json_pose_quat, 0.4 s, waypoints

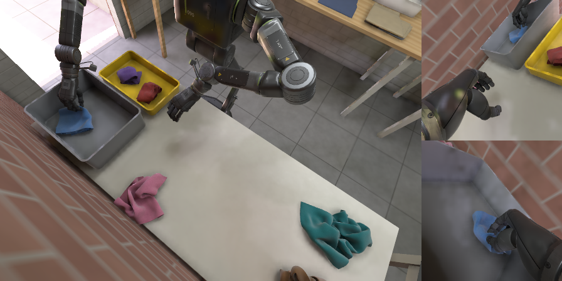R 604 -264 72, 10 5 -99, 89 44 11, 4, tips 14 40 123, 19 59 125, 4 61 125, -13 53 122, -28 55 109. L 374 139 148, 14 -6 -99, -91 38 -15, 50, tips 15 -14 124, 21 -79 125, 4 -79 125, -13 -80 122, -27 -82 110. Base. Camera 709 492 892, -38 -20 -90, -60 80 7
{"right": {"position": [0.604, -0.264, 0.072], "rotation": [0.028, 0.527, 0.848, 0.048], "gripper": 0.004, "thumb": [0.014, 0.040, 0.123], "index": [0.019, 0.059, 0.125], "middle": [0.004, 0.061, 0.125], "ring": [-0.013, 0.053, 0.122], "little": [-0.028, 0.055, 0.109]}, "left": {"position": [0.374, 0.139, 0.148], "rotation": [0.040, -0.553, 0.830, -0.063], "gripper": 0.050, "thumb": [0.015, -0.014, 0.124], "index": [0.021, -0.079, 0.125], "middle": [0.004, -0.079, 0.125], "ring": [-0.013, -0.080, 0.122], "little": [-0.027, -0.082, 0.110]}, "base": [0.000, 0.000, 0.000]}

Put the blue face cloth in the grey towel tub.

{"right": {"position": [0.581, -0.265, 0.051], "rotation": [0.007, 0.528, 0.849, 0.016], "gripper": 0.000, "thumb": [0.019, 0.071, 0.107], "index": [0.020, 0.039, 0.117], "middle": [0.005, 0.049, 0.121]}}
